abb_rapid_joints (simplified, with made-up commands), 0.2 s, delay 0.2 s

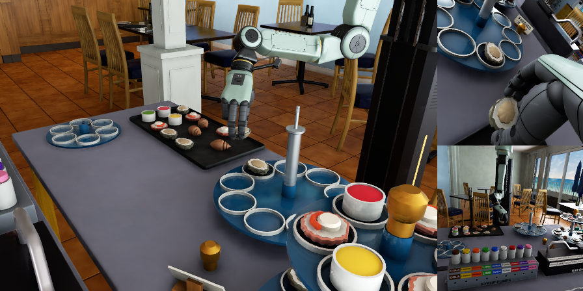R joints 2 5 94 31 -79 -60, 546 96 101, 0 -1 -100, 55 84 0, 63, tips 20 13 149, 31 93 150, 8 97 150, -13 52 68. Torso joints 826. Base. Camera 903 1034 517, -27 -86 -43, -96 29 1
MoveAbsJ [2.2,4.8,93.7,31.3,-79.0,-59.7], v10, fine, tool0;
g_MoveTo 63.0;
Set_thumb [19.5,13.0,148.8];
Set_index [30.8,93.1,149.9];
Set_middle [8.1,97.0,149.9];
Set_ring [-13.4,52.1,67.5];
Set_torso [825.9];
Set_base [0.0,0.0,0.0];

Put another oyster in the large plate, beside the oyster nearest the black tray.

MoveAbsJ [-9.6,2.4,97.6,30.2,-78.0,-55.2], v300, fine, tool0;
g_MoveTo 48.4;
Set_thumb [19.7,25.3,148.4];
Set_index [30.6,87.2,149.7];
Set_middle [8.2,90.0,148.8];
Set_ring [-13.4,52.2,67.6];
Set_base [-0.1,0.0,0.0];
